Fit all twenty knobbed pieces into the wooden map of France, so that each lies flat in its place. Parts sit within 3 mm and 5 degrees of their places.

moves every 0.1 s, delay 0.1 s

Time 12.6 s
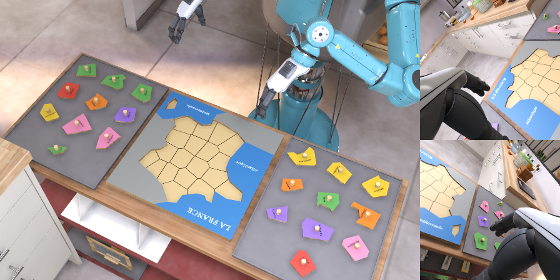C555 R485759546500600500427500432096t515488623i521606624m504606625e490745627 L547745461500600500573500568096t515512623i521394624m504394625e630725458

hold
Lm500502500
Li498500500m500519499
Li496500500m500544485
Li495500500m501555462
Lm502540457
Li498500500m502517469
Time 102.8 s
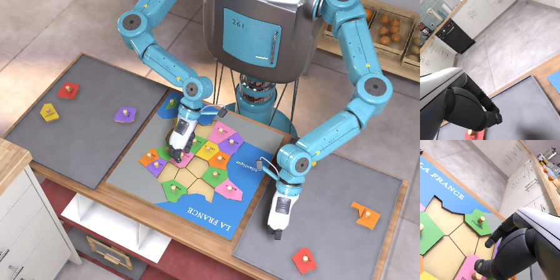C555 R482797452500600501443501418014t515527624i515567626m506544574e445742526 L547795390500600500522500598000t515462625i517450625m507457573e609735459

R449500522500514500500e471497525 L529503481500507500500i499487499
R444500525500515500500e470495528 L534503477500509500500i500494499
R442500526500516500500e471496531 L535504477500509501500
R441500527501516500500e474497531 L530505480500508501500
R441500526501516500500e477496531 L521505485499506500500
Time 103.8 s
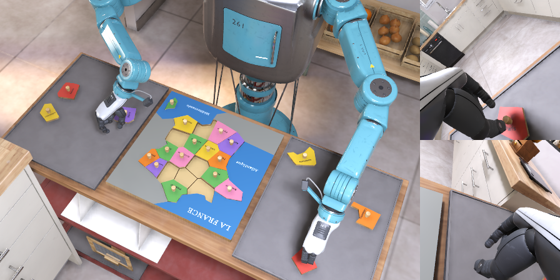C555 R424797478501600500409501459014t515527624i515567626m506544574e420738556 L568799375499600500540500591014t515474625i515433626m507457574e612737460

R440499526500516501500e492495522
R441500526500516500500e494495519
R442501527500516500500e495496515
R441500527500516501500e496497512
R444500525500515501500e498498507
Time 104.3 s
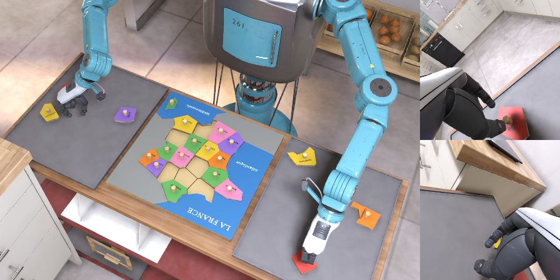C555 R392797492501600500401501488014t515527624i515567626m506544574e416736568 L568799375500600500540500591014t515474625i515433626m507457574e612737460

R448501523500514501500e499499502
R461503518500511501500
R475504511500507501500
R488503505500503501500
hold
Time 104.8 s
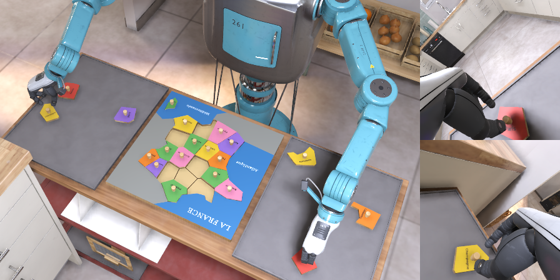C555 R368798503500600500400500510014t515527624i515567626m506544574e415735569 L568799375500600500540500592014t515474625i515433626m507457574e612737460

hold
R500500500500500500500
R500500500
R500503500 L500503500
R500512500 L500512500
R499519500t500503500i500495500 L500520500501500499500t500494500i500504500
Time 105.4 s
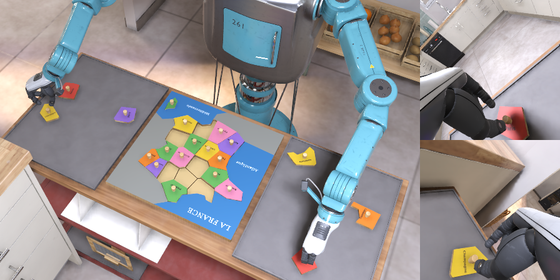C555 R367800503500600500401500511014t515527624i515567626m506544574e416736569 L568800375500600500540501591014t515474625i515433626m507457574e612737460

R499520500t500504500i500494500 L500520500t500493500i500506500
R500516500t500504500i500494500 L500516500
R500510500t500504500i501494500 L500510500t500494500i500506500
R500505500t500504500i501494500 L500505500t500495500i500506500
Rt500504500i501494500 Lt500494500i501506500
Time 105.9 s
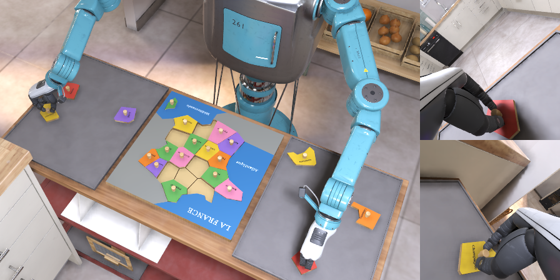C555 R367808503500600500401500511005t515532624i516560626m506544574e417740567 L568808375501600501540499591003t515466625i515440626m507457574e608741460

Rt500501500i500498499 L500501500t501496499i501504499
Rt500503499i500495498m500500499 Lt501492497i501507497m500500498
R500499500t500507498i501492497m500500497 L500500500t501491496i501509496m500500497
R500494500 L500495500i501508497m500500497
R500487500t501508498i502492498m500500497 L500488500m500500497
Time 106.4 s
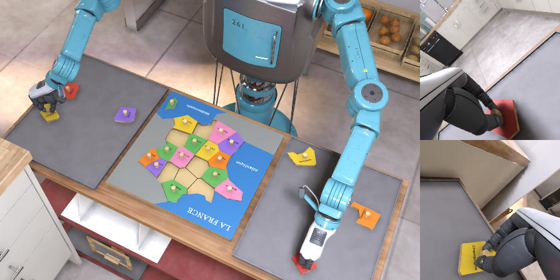C555 R367808503500600500401500511003t515533624i516557625m506544572e417740567 L568808375501600501540499591001t515465624i516442625m507457572e608742460

R500479500i501492498m500500497 L500479500t501492498m500500497
R500477500m500500497 L500476500
R500485500m500500497 L500484500m500500497
hold
Rm500500497 Lm500500497
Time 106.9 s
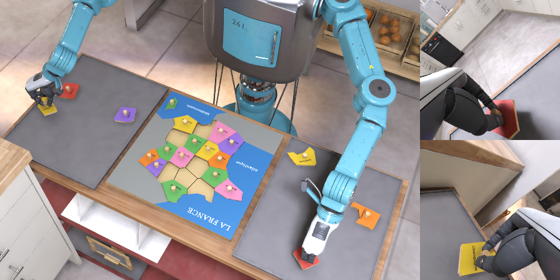C555 R367799503500600500401500511003t515533624i516556626m506544568e416736569 L568799375501600500540499592001t515465624i516442625m507456568e611738460

hold
Rm500500497 L499498500m500500497
L496494503
Rm500500497 L489490509500498500500
L476490519500496500500m500499498e509490501
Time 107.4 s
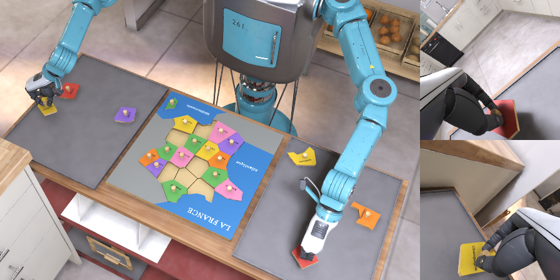C555 R367799503500600500401500511003t515533624i516556626m506544564e416736569 L567798376501600501540499592001t515465624i516442625m507456564e612737460

L463493529500494500500
L455497536500492500500
L451499538500492500500
L450500539500492500500
L450500540500491500500e475502496
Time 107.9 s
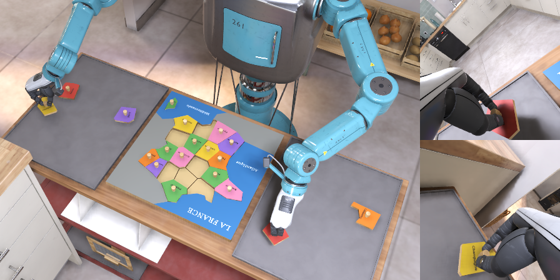C555 R367799503500600500401500511003t515533624i516556626m506544563e416736569 L548795391501600500530500595002t515465624i516442625m507455562e612735459

L450500540500491500500e469501496
L450500539500492500500e464503497
L450500539500492500500e459505500
L450500539500492500500e455505503
L449500539500491500500e451504506
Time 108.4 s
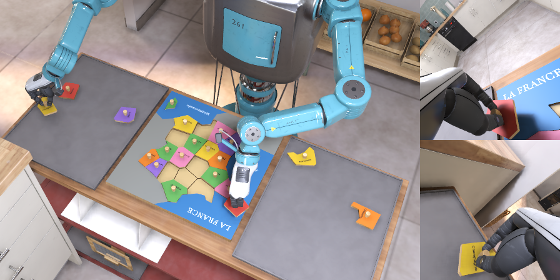C555 R367799503500600500401500511003t515533624i516556626m506544563e416736569 L519795414501600499513501599002t515465624i516442625m507455562e595737458

L450501540500491500500e448505509
L450500539500492500500e447504514
L452502538500493500500e447504519
L457510535500493500500
L466517527500494500500
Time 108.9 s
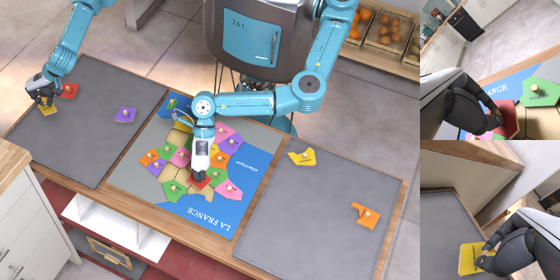C555 R367799503500600500401500511003t515533624i516556626m506544563e416736569 L493796435501600499498501600002t515465624i516442625m507455562e568739464

L480519516
L492515506499499500500
L498509502
hold
L500500500
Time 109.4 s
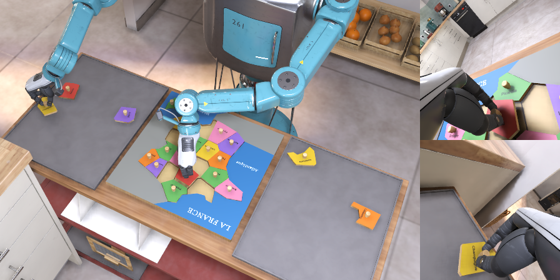C555 R367799503500600500401500511003t515533624i516556626m506544563e416736569 L485803441501600499493501600002t515465624i516442625m507455562e556743472

hold
hold
L500501499
L500503499
L500505500
L500506500
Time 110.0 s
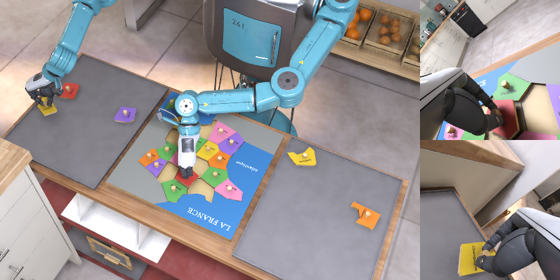C555 R367799503500600500401500511003t515533624i516556626m506544563e416736569 L485804440501600499493501600002t515465624i516442625m507455562e556744472

L500505500
L499503501
L497502501
L497501501
L498501500
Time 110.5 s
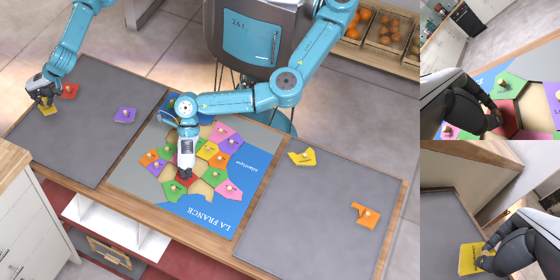C555 R367799503500600500401500511003t515533624i516556626m506544563e416736569 L485806441501600499493501600002t515465624i516442625m507455562e555745473

hold
L499501500
hold
L500501500
hold
hold
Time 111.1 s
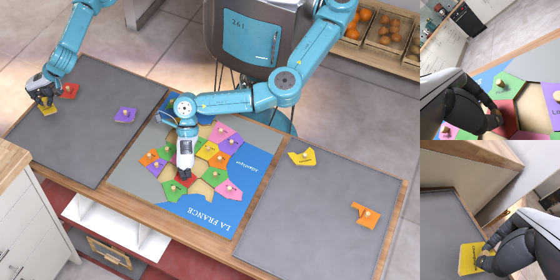C555 R367799503500600500401500511003t515533624i516556626m506544563e416736569 L484806441501600499493501600002t515465624i516442625m507455562e554745474

R504495498500498499500 Lt501495499i501505499
R511491494500494499500 Lt500499500i500501500
R524490486500486499500e497493506 Lt500501500i500499500
R538492477500478499500e498494505 Lt500501500i500499500
R548496472501472499500e499497503 Lt500502500i500498500
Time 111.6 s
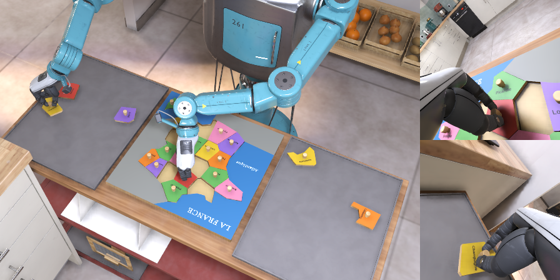C555 R372796500501600500400501500003t515533624i516556626m506544563e415735571 L484806441501600499493501600003t515466625i516440626m507455562e554745474

R553499470501470498500e500500499 L500499500t500499500i500501500
R555501468501469498500e501501495 L501493500t500503500i499497500
R555499468500468498500e502501491 L505485499t500507500i499493500m500500502
R555499468500468497500e503501489 L520478495500498501500m500501507
R555500468500468497500e505502485 L537477491501497500500m500501505e536488476
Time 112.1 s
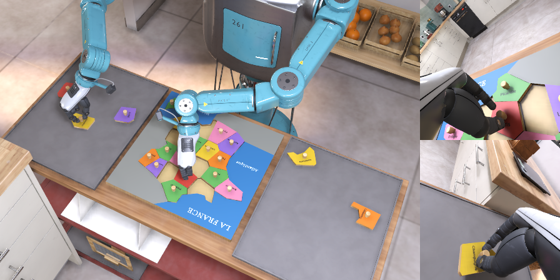C555 R403795483503600503418504443003t515533624i516556626m506544563e415734569 L486802440501600499493501600011t515471625i515435626m507455564e556744472

R555500468500468497500e506502482 L552485487501495500500m499501507e548492475
R555500469500468497500e507503479 L560495486501494500500m499500505e555497478
R554500469499468497500e509503476 L564500485500494500500m499500505e558500483
R554500468499469497500e512503473 L565500485500494499500m500500502e558499488
R555500468499469496500e515503470 L565500485501494499500m500500502e558498493
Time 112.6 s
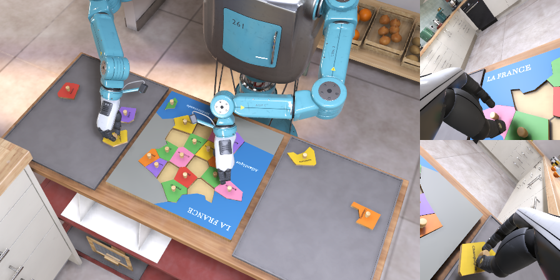C555 R429796468505600505459507409003t515533624i516556626m506544563e419736558 L511797434500600499485501599015t515474625i515432626m506457572e581741461

R555500469499468496500e518504467 L564501485501494500500e557497498
R554499469499468497500e522504465 L564501485501494500500e556495502
R553500469498469497500e527506463 L564500485500494499500e555493506
R549507471498472496500e531510465 L564500485500494499500e553492510
R541513476499476497500 L564500485501494500500e551491514
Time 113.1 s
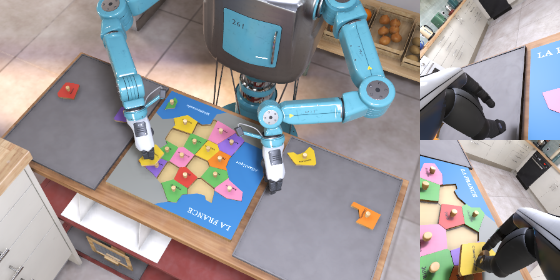C555 R461796449508599507521506402003t515533624i516556626m506544563e430738540 L549797425500600499473501596015t515474625i515432626m506457574e612739460

R526516485499484498500 L564501485501494500500e549490517
R512515494499492499500 L564500485500494500500e545490520
R503510498 L563500486500494500500e542489522
L563500486500494500500
L564500485500494500500
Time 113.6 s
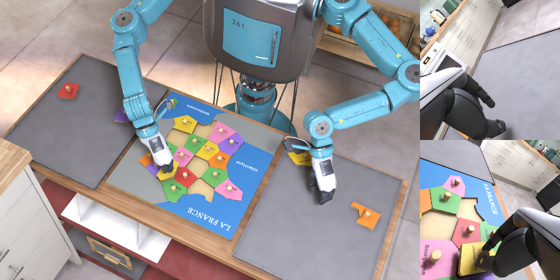C555 R471802444509599508540504409003t515533624i516556626m506544563e441743530 L583797418500600500463500593015t515474625i515432626m506457574e637733470

L563500485500494500500
L559500486500494500500
L553501487500495500500
L538503491500496500500
L523505495
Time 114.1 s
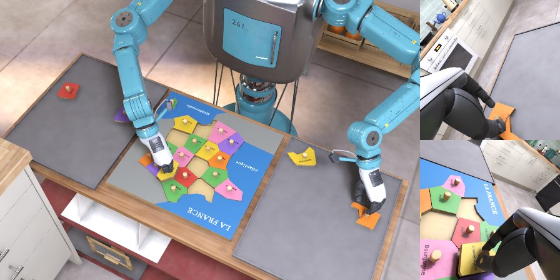C555 R471802444509599508540504408003t515533624i516556626m506544563e441743530 L614797410499600500454500589015t515474625i515432626m506457574e652729482

L510503498500499499500
L504501499
hold
hold
R500501500 L499510500
R500503500 L499519500t500496500i500505500
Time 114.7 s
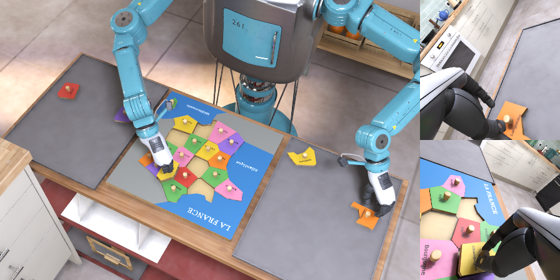C555 R471802444509599508540504408003t515533624i516556626m506544563e441743530 L618799409500600500452500588015t515474625i515432626m506457574e654728484

R500505500 L500521500t500494500i500508500
R500505500 L500517499t500494500i501508500
R499503499 L499511500t500494499i501508499
R498502498 L500505500t500494500i501508500
R499503499498500502500 L500502500t500495500
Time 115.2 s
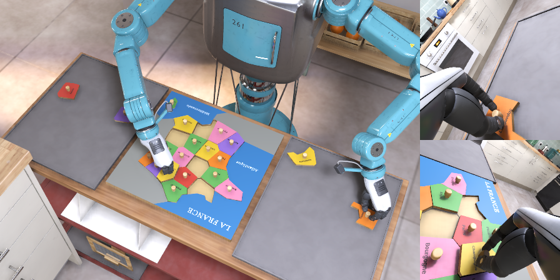C555 R471804444509599508540504408003t515533624i516556626m506544563e441744530 L618807409500600500452500588004t515468625i516441626m506457574e652731482

R501504501496500504500 Lt501497499i501505498
R501504502495500504500 Lt501493497i502508496m500500497
R502503502496500503500 Lt501492497i502508496
R502502502496500503500 L500496500t501490497i502510497m500500497
R502502501497500503500 L500489500i501510497m500500497
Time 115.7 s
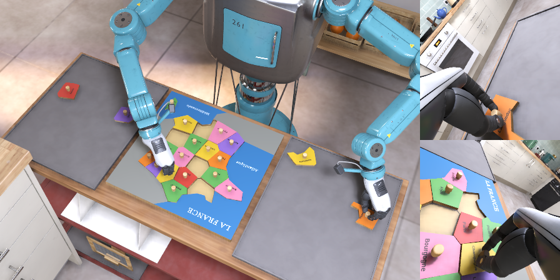C555 R471806444504600502540500408003t515533624i516556626m506544563e440745532 L618808409500600500452500588002t515466624i517443626m506457572e652731482

R501502501 L500480500m500500497
R501501500499500500500 L500476500
R500500500t501509497i501494497m500501500 L500483500m500500497
hold
hold
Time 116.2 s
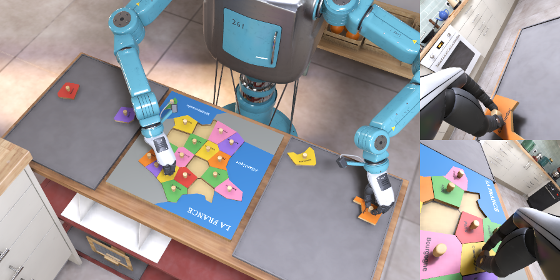C555 R471807444501600499540498408003t515533624i516556626m506545563e439745533 L618799409500600500452500588002t515466624i516443626m506457568e653729483

Lm500500497
Rt501506499i501494499 L499499500
Rt500502500i500498500 L496495502500501500500
Rt500499500i500501500 L491491506500503500500m500499498
Rt500499500 L479490514501507500500
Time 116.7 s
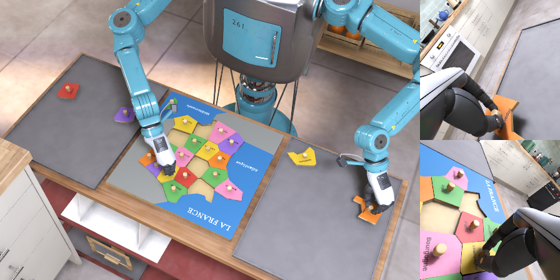C555 R471807444501600499540498408003t515533624i516557626m506545563e439745533 L617798410500600500453500588002t515466624i516443626m506456564e653728483

Rt500498499i500502499 L465492522501512501500
L454496528501516501500e498497497
R500499501t500499500 L450499532502517500500
R499493502t500495500i499508500m500499503 L448500533502517500500
R495486504t500496501 L448501533502518501500
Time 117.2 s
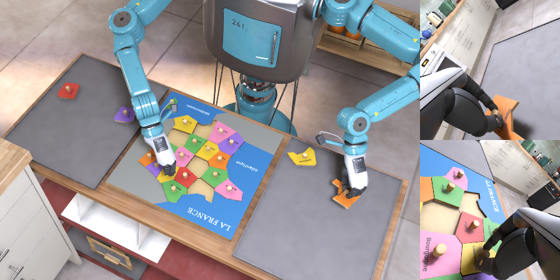C555 R471806444502600499540498408007t515531624i516560625m506545563e438745533 L598795422500600501474499596002t515466624i516443626m506455563e653727482

R483479514m500499507 L448500533502518501500
R472477525m500500504 L448500533502518501500
R460485536e468488537 L448500533502518501500
R455495542501500500500m500500502e469491543 L448500533502517501500
R452500544e473494547 L448500533502517501500e469509479
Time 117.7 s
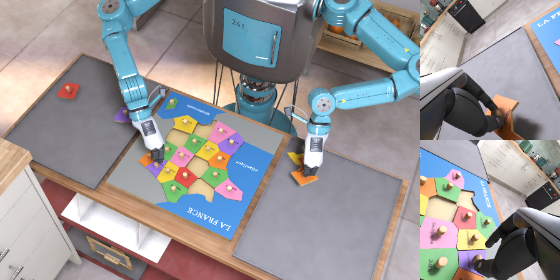C555 R460797454501600498540498408014t515527625i515568625m506544569e428740544 L571795439500600504506496600002t515466624i516443626m506455563e644732475

R452501544m500500502e477496547 L448500533502518501500e466509480
R451500544m500500502e481495547 L448500533502518502500e463509481
R452501545m500500502e485494546 L448501533502518502500e460510483
R452501544m500500502 L448500533502518502500e457510485
R452500544m500500502 L448499533502517502500e455510488
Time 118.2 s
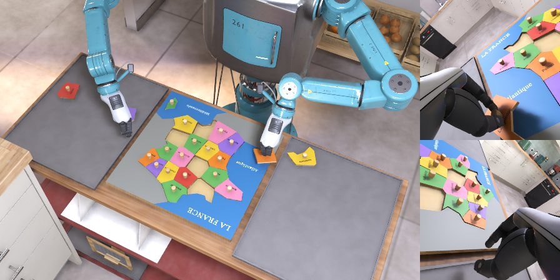C555 R435797478501600499540498408014t515527625i515568625m506544572e416737569 L543795457500600508538493592002t515466624i516443626m506455563e625737464

R451500544m500500502 L448500533501517502500e453508490
R451500544 L448500533501518502500
R452501544501500501500 L448500532502518502500
R452500544 L450501532502517503500
R452500544 L455507529501515503500e459508503
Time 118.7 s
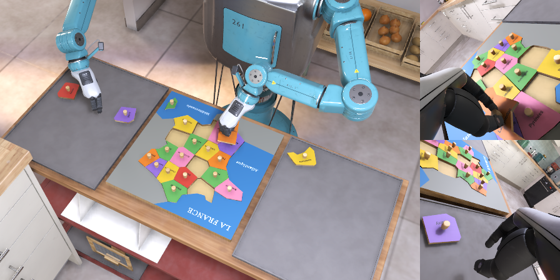C555 R409797501501600499540499408014t515527625i515568625m507543574e413734590 L515795475500599510566492575002t515466624i516443626m506455563e599742460

R452500544 L462513524501513502500e465508505
R455501541 L476516515501508501500e479509506
R460501536 L489515507501504501500
R471503526 L497509502
R483505516
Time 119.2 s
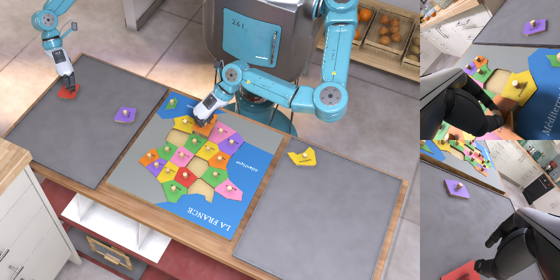C555 R384797523500600499540499408014t515527625i515568625m507543574e414731598 L498801486500599512579492560002t515466624i516443626m506455563e584746462

R492504507
hold
hold
hold
R500510500 L501501500499499501500
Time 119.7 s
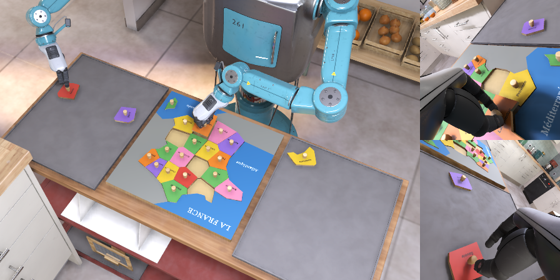C555 R380799528500600499540499408014t515527625i515568625m507543574e414732597 L498802486499599513579493560002t515466624i516443626m506455563e584747462

R500519501501500500500t500504500i500499501 L501503500499499502500
R500521500t500506500i500496501 L501504500499500502500
R500517500i500495500 L500504500
R501510500t500505500i501493500 L501504499
R500506500t500505500i501493500 L501503498
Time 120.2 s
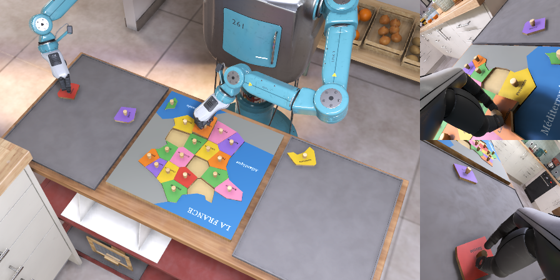C555 R380807528500600500540500408007t515532625i515564626m506543574e414735595 L498804485497599511579495561002t515466624i516443626m506455563e585748462

Rt500505500i501494500 L500503499498500499500
Rt500503500i500495500 L499504501495500498500
Rt500504498i500495498 L499504502494500498500
R500500500t500508497i501491497m500500497 L499503502494500498500
R500496500t501509497 L499502502495500499500
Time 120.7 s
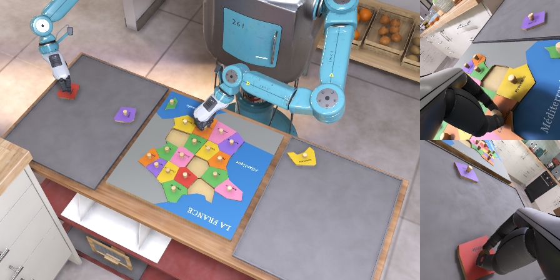C555 R380808528500600500540500408002t515534625i516559626m506544574e414736595 L498806485500600505579497561002t515466624i516443626m506455563e584749463

R500489500t501510497i502491497m500500497 L500502502496500499500
R500480500m500500497
R500476500m500500497
R500483500i501491497m500500497
hold
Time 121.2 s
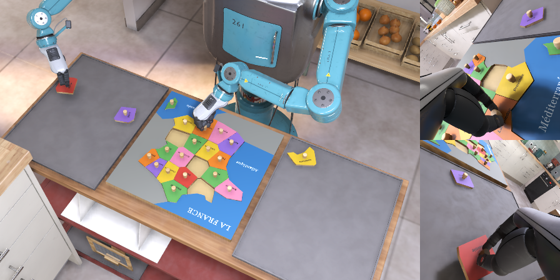C555 R380800528500600500540500408001t515535624i516558626m507544569e414733597 L498806486501600500579499561002t515466624i516443626m506455563e581750464

Rt501509498m500500497 L499500500
hold
R501499500 Lt501493499i501508498
R505495498500498500500m500500497 Lt500498499i500503499
R511491494499495500500 Lt500501500i500499500
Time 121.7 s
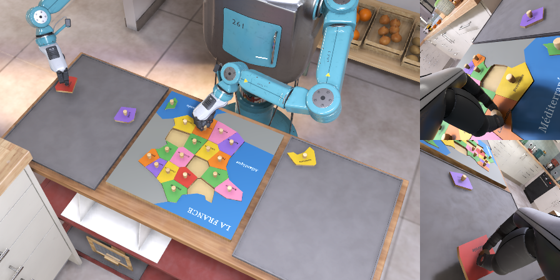C555 R380799528500600500540500408001t515535625i516558626m507544566e414733597 L498806486501600500579499561003t515467625i516443626m506455563e581750464

R526491487499490499500 Lt500501500i500499500
R540493480499485499500m500501499e499496497 Lt500501500i500498500
R550496474498481499500 Lt500502500i500497500
R555499471497478499500 L501499500i500498500
R558501471498477498500 L502493499500501500500t500506500i499492500m500500502
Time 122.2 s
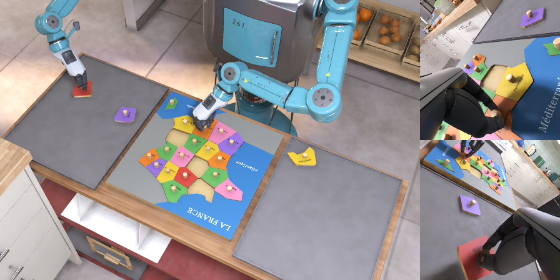C555 R399795518501600498562497421002t515535625i516558626m507545563e414731596 L498806486501600500579499561007t515469625i516440626m506455563e581750464

R558500471498478498500 L506485498500504500500m500503504
R557499470497478499500e500508473 L521479493500514499500t500503500i499494499m500501507e528478487
R557499470497478499500e501508469 L538479487500525499500m500500504e553469484
R558500471497478499500e503510465 L552486483500535500500m500500503e574465490
R556500472497478499500e506511462 L559495482501539500500m500500502e578463499
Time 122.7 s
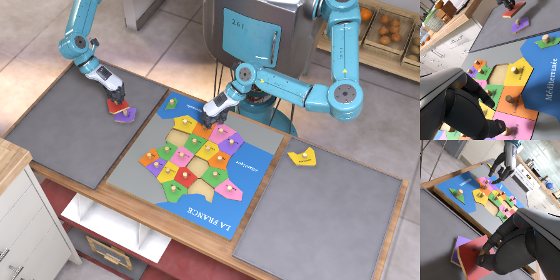C555 R426795504504600495586494450002t515535625i516558626m507545563e414736583 L507799483502600499590499544014t515474625i515433625m506457569e593742459

R548499476497482500500e507509465 L553498484501536500500m500500502e563462505
R539500480498485500500e508507470 L544499486501530500500m500500502e545467508
R534500482498486500500e509506471 L539500487501526500500i500501500m500500502
R534500482498487500500e510506471 L538500487501525500500m500500502
R534500483498487500500e511505472 L538500486501525500500m500500502
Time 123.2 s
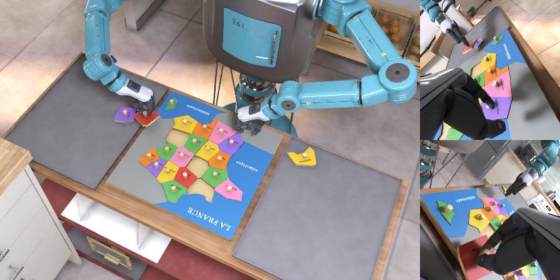C555 R453795490507599492598492483002t515535625i516558626m507545563e418740566 L535797474501600499598499481014t515474625i515432625m507457572e623725462

R534500483498487500500e512505471 L537500487501526500500e525507513
R535502482497487500500e515505469 L541501487500528499500m500499502e523514513
R537508480497486500500 L550501484500534499500
R536513482497486500500 L557500482501539500500
R524517489499491500500 L557501482502539500500
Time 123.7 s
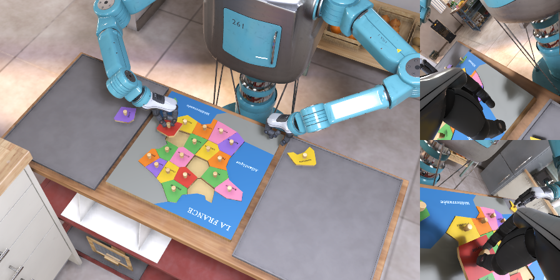C555 R472798480509599490599492509002t515535625i516558626m507545563e426744549 L558797467500600498574499433014t515474625i515433625m507457574e637726468

R511515495499496500500 L550502484501534499500
R503508498 L536503488500525499500
L522505494500515499500
L510504497
L503502499500502499500
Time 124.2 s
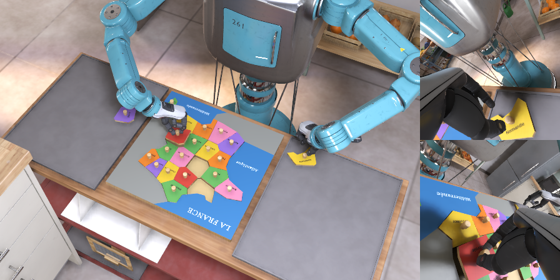C555 R477802478510599489599492515002t515535625i516558626m507545563e431747543 L577798461499600500538500407014t515474625i515433625m507456574e640727471

hold
L500500500
R500500500500500501500 L500503500
R500501501500500503500t502509497i501492497 L500511500500500499500e496500497
R500503501500501504500 L500519500t500495500i500504500
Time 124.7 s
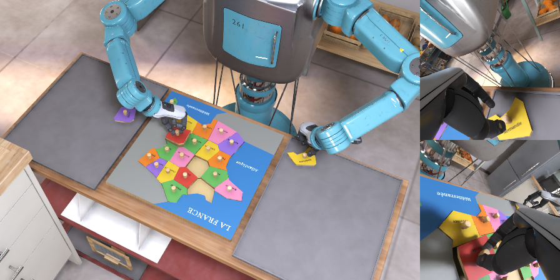C555 R477802478509599489599493515002t515535625i516558626m507545563e431747543 L578800461500600500536500407014t515474625i515433625m507456574e640727471

R499504500 L500519499t500494500i500505500
R499504500 L500516500t500494500i500505500
R499503502 L500510500t500495500i500505500
R499503503501500500500 L500505500t500495500i500505500
R499503501503500502500 L500502500t500495500i500505500
